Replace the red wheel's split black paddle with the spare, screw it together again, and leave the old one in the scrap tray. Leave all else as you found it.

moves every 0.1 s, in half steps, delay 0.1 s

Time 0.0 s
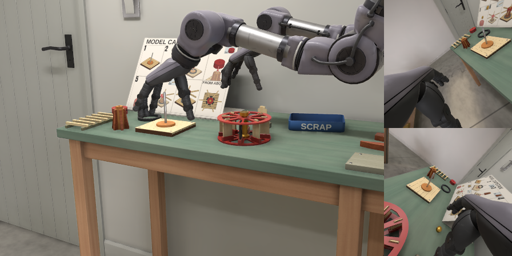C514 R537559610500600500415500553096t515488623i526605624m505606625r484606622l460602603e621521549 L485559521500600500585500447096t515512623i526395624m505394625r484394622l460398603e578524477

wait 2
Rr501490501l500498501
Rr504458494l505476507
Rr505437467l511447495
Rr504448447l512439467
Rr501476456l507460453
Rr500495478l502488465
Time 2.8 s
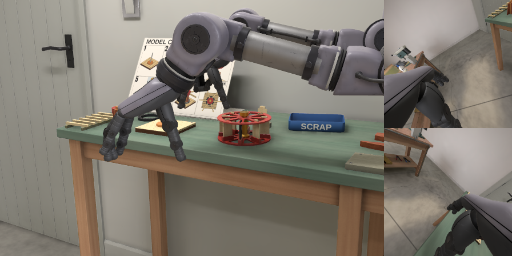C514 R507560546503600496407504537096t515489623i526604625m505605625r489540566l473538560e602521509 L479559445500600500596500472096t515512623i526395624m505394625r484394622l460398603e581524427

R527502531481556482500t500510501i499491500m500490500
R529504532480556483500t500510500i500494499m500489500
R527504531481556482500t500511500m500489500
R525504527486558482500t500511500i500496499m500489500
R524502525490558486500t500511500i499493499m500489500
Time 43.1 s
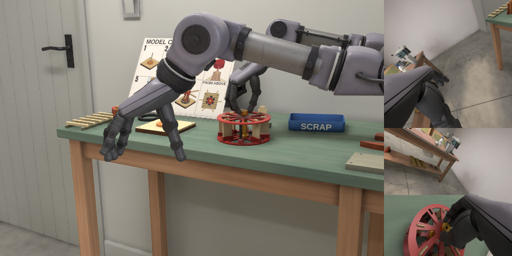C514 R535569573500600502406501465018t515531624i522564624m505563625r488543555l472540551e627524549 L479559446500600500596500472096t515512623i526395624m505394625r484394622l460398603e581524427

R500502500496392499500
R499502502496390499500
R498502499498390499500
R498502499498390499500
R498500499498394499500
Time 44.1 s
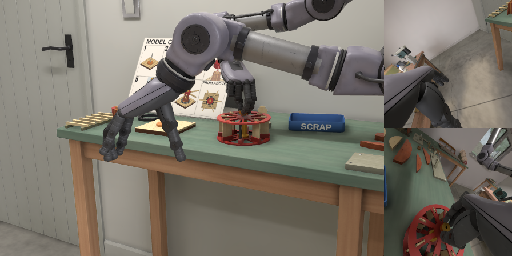C514 R535569574500600499539500408018t515531624i522564625m505564625r488543555l472540551e583497551 L479559445500600500596500472096t515512623i526395624m505394625r484394622l460398603e581524427

R501498498t501507499m500495498
hold
Rr500499501
Ri500498499m500496498
hold
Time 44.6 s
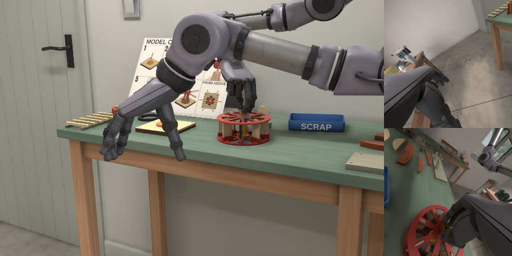C514 R535568574500600500540500408018t515531625i522564625m505564625r488543556l472540551e583497551 L479559445500600500596500472096t515512623i526395624m505394625r484394622l460398603e581524427

hold
R500498500
R500496500
hold
hold
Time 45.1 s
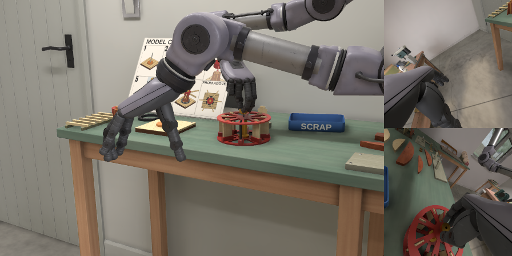C514 R535568574500600500540500408018t515531625i522564625m505564625r488542556l472540551e583498551 L479559445500600500596500472096t515512623i526395624m505394625r484394622l460398603e581524427

hold
R500498500
hold
R500500500
hold
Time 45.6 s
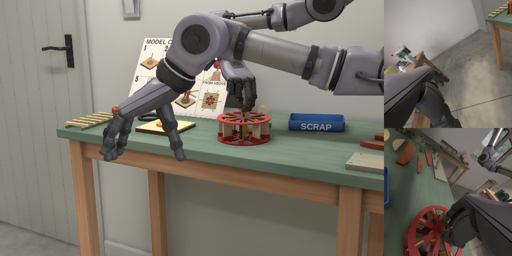C514 R535568573500600500540500408018t515531625i522564625m505564625r488542556l472540551e584498551 L479559445500600500596500472096t515512623i526395624m505394625r484394622l460398603e581524427

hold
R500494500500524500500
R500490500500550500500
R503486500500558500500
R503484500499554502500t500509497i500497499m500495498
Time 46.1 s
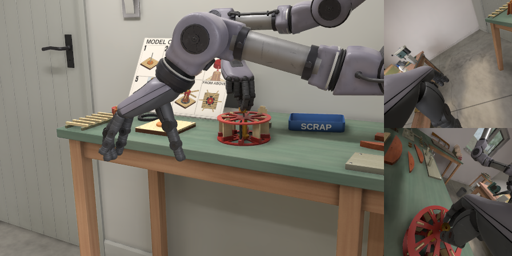C514 R535566574500600500517500401015t515533624i522564625m505563624r488542556l472540551e593505553 L479559445500600500596500472096t515512623i526395624m505394625r484394622l460398603e581524427

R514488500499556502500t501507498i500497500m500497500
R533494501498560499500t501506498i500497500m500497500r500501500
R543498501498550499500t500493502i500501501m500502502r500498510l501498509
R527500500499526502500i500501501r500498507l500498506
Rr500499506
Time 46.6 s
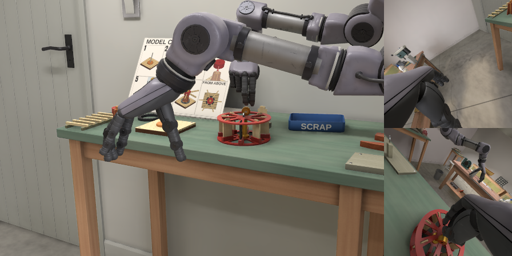C514 R542564574501600500470501405007t516539623i522561625m505559624r488541561l473538555e615516558 L480559445500600500596500472096t515512623i526395624m505394625r484394622l460398603e581524427

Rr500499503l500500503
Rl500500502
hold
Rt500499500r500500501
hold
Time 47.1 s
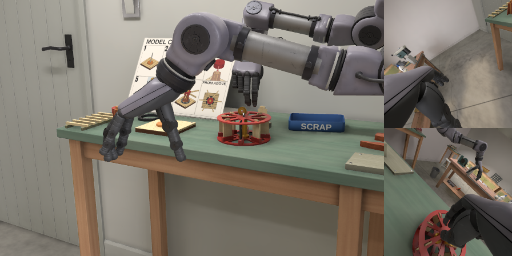C514 R542564573500600500469500405014t515533624i522562625m505561625r489540566l473538559e615516558 L479559445500600500596500472096t515512623i526395624m505394625r484394622l460398603e581524427

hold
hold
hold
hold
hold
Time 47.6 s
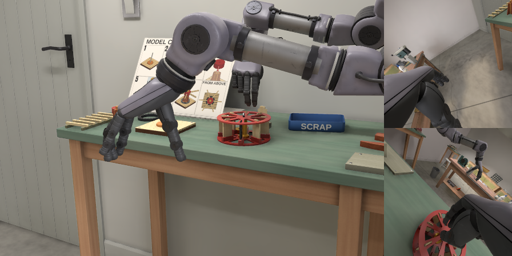C514 R542564573500600500469500405014t515532624i522562625m505561625r489540566l473538559e615516558 L479559445500600500596500472096t515512623i526395624m505394625r484394622l460398603e581524427

hold
Rt500499501i500502501
Rt499490502i501513503m500493494
Rt500478503i503528503m500482476
Rt500464500i503531500m500482460
Rt501469498i503529496m500490462
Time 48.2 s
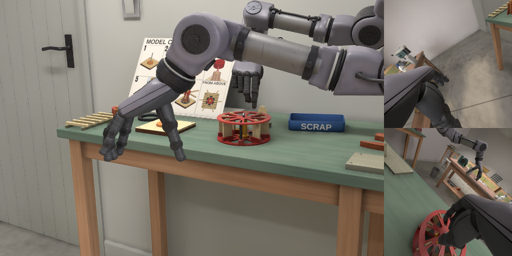C514 R542564573500600500469500405039t515511627i524588629m505544602r489540566l473538559e615516558 L479559445500600500596500472096t515512623i526395624m505394625r484394622l460398603e581524427

Rt501477496i502517496m500500474
Rt500488497m500501488
Rm500501494
hold
R498496499500504500500t500505501i500496501
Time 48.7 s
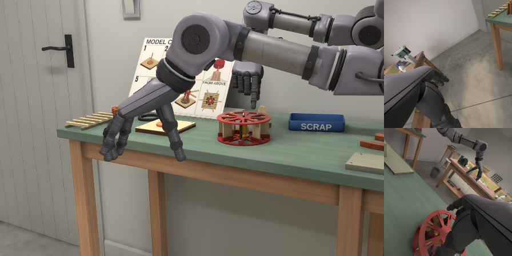C514 R542564573500600500469500405071t515488623i526604625m505544574r489540566l473538559e615516558 L479559445500600500596500472096t515512623i526395624m505394625r484394622l460398603e581524427

R494492498500512500500t500509501i499492501
R486490500500526500500t500512501i499489500
R476492500500542500500t500506500i499490500
R473500500500550500500t500505500i500497500
R474506499500550500500t500504500i500497500
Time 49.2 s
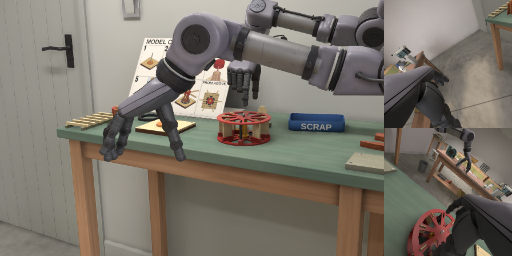C514 R537562573500600500443500418053t515500624i525591626m505544574r489540566l473538559e618518557 L479559445500600500596500472096t515512623i526395624m505394625r484394622l460398603e581524427

R480510501500538500500t500506500i500496500r500500499
R488516499t500502500i500500499r500501500
R496514499502504501500t500502500i500499500r500501500
R497506500t500499500r500500501
Ri500499500
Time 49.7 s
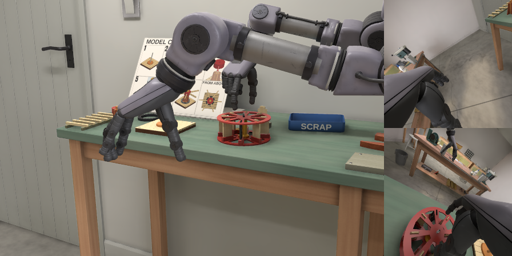C514 R534565573500600500429500429048t515504624i524589626m505544574r489541566l473538559e619519554 L479559445500600500596500472096t515512623i526395624m505394625r484394622l460398603e581524427

Rr500499500
hold
hold
R500502500
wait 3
R500506500
R500512500
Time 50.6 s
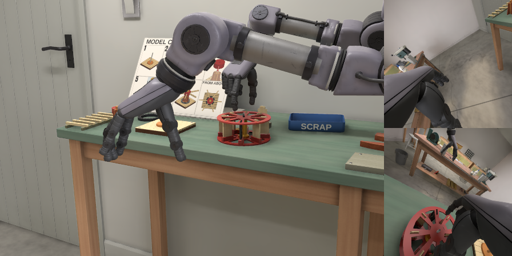C514 R534565573500600500430500429048t515503624i524589625m505544574r489540566l473538559e619519554 L479559445500600500596500472096t515512623i526395624m505394625r484394622l460398603e581524427

R500514500
R500514500
R500514500
R500514500
R500514500
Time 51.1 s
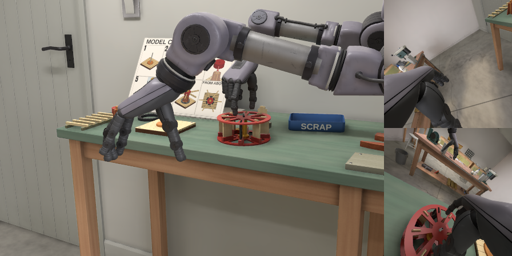C514 R534569573500600500430500429048t515503624i524589625m505544574r489540566l473538559e619519553 L479559445500600500596500472096t515512623i526395624m505394625r484394622l460398603e581524427

R500514500t500502500i500497500
R500516500t500505500i500493500
R500514500t500509500i499490500
Rt500511500i499489500
Rt500511500i499489500
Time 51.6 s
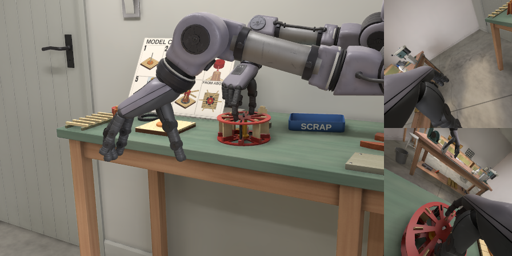C514 R534573573500600500430500429038t515509624i524581625m505544574r489540566l473538559e618520553 L479559445500600500596500472096t515512623i526395624m505394625r484394622l460398603e581524427

Rt500510500i499489500
Rt500508500i499489500
Rt500508500i499493500
Rt500502500i500499500
Rt501503499i500495498m500500499r500500499
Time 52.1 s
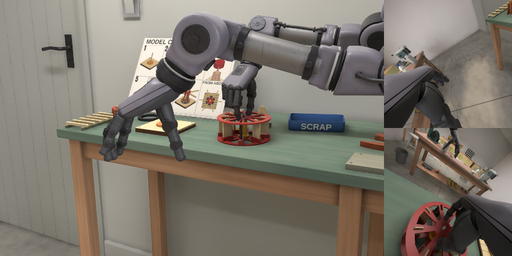C514 R534573573500600500430500429025t515518625i523571626m505544574r489540566l473538559e618520553 L479559445500600500596500472096t515512623i526395624m505394625r484394622l460398603e581524427

Rt501505499i500492498m500500497r500500497l500500498
hold
R500496500t500507499i499491498m500500497r500500497l500500497
R502488501m500500497r500500497
R502482501t501507499m500500497r500500497l500500498
R500478500i500495500m500500497r500500497l500500498
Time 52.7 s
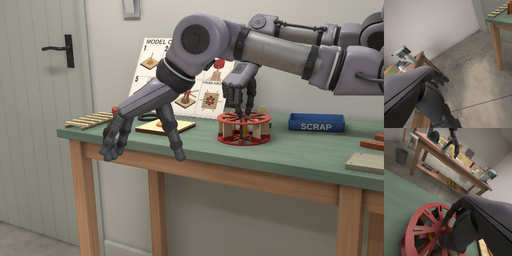C514 R534571573500600500430500429014t515524623i522562624m505544569r489540561l473538556e619520553 L479559445500600500596500472096t515512623i526395624m505394625r484394622l460398603e581524427

R498474499t501504500i500496500m500500497r500501497l500500498
R500476500t499497501i500505502m500500506r500500506l500500504
R500486500t499500501i500504502
Rt499503501r500500506
Rt500504499i500496499m500500501r500501501
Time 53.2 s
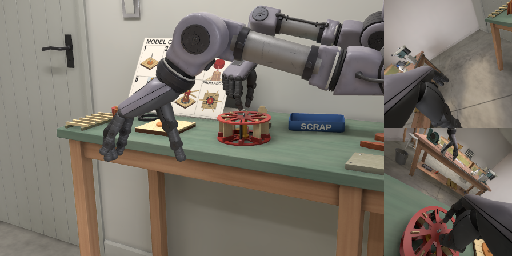C514 R534566573500600500430500429013t515526624i522564626m505544574r489540566l473538559e619519554 L479559445500600500596500472096t515512623i526395624m505394625r484394622l460398603e581524427

R500502500t500502500i500499500m500500501r500501500
R500506500t500501500
R500510500r500500501
R500512500i500501500
R500512500
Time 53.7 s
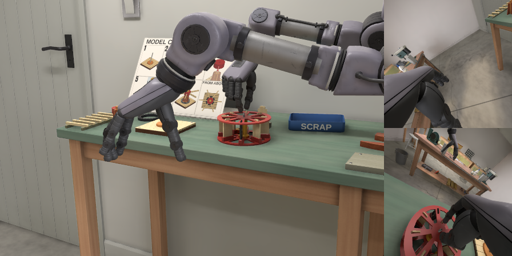C514 R534568573500600500430500429010t515529624i522563626m505544575r489540566l473538559e619519554 L479559445500600500596500472096t515512623i526395624m505394625r484394622l460398603e581524427

R500510500
R500508500
R500508500
R500508500
R500506500
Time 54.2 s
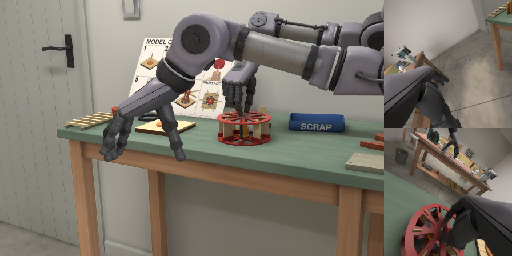C514 R534571573500600500430500429010t515529624i522564626m505544575r489540566l473538559e619520553 L479559445500600500596500472096t515512623i526395624m505394625r484394622l460398603e581524427

R500504500
R500504500
R500504500
R500504500
R500504500
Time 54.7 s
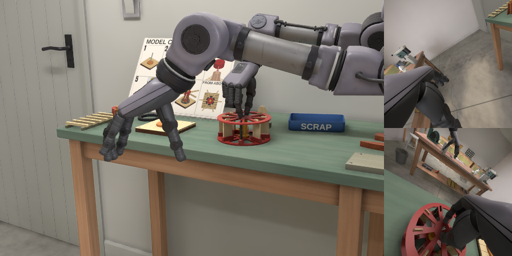C514 R534572573500600500430500429010t515529624i522563626m505544575r489540566l473538559e619520553 L479559445500600500596500472096t515512623i526395624m505394625r484394622l460398603e581524427

R500500500
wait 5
R502498501i500501500
R502494501t500496500i501505500
R499492502t500492500i501508500
R499494502500498500500t500490500i501510500
Rt500489500i501511500
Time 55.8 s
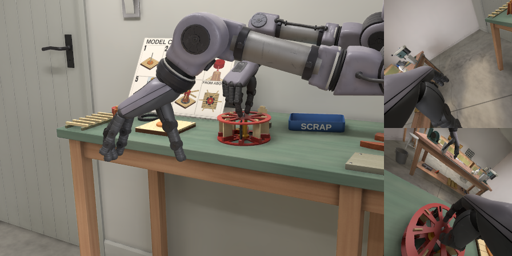C514 R534570573500600500430500429018t515524624i522569626m505544575r489540566l473538559e619519553 L479559445500600500596500472096t515512623i526395624m505394625r484394622l460398603e581524427

Rt500489500i501511500
R500500500t500488500i501511500
Rt500488500i501511500
Rt500491500i501508500
hold
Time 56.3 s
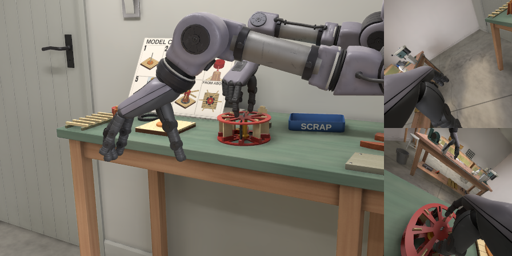C514 R534570574500600500430500428043t515507624i524586626m505544575r489540566l473538559e619519554 L479559445500600500596500472096t515512623i526395624m505394625r484394622l460398603e581524427

hold
R500504500
R498510499
R498512499
R498512499t500501500i500498500
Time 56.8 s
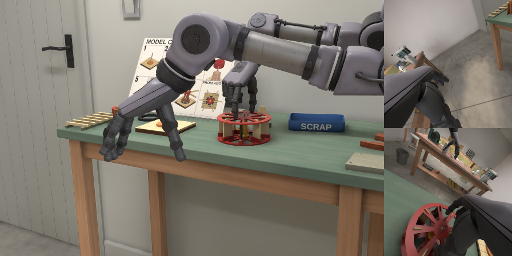C514 R534572573500600500430500428048t515503624i524589626m505544575r489540566l473538559e618519553 L479559445500600500596500472096t515512623i526395624m505394625r484394622l460398603e581524427

R500510500t500505500i499495500
R500510500t500508500i499492500
R500506500t500511500i499490500
Rt500510500i499489500
Rt500510500i499489500
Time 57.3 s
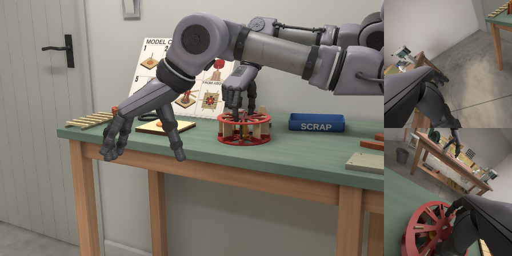C514 R534574573500600500430500428035t515512624i523580626m505544575r489540566l473538559e618519553 L479559445500600500596500472096t515512623i526395624m505394625r484394622l460398603e581524427

Rt500508500i499489500
Rt500508500i499489500
Rt500509500i500498500
Rt500512499
Rt501507500i500494499
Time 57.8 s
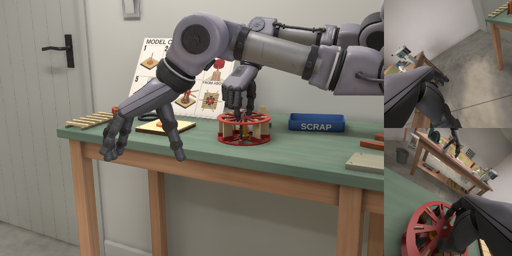C514 R534574573500600500430500428026t514517625i523573627m505544575r489540566l473538559e618520553 L479559445500600500596500472096t515512623i526395624m505394625r484394622l460398603e581524427

Rt501505499i499488498m500500499r500500499
R498498499t501508498i498483497m500500497r500500497l500500497
R500494500
R502486501t502511498m500500497r500500497
R500478503m500500497r500500497l500500498
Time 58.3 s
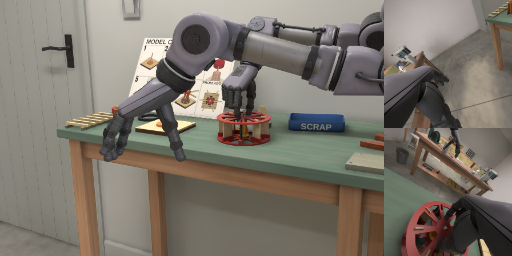C514 R534573573500600500430500428025t514517625i522570626m505544572r489540564l473538557e618520553 L479559445500600500596500472096t515512623i526395624m505394625r484394622l460398603e581524427

R499474502
R500474500m500500497r500500497l500500498
R500478500
R500486500t501512498m500500497r500501497l500501498
hold
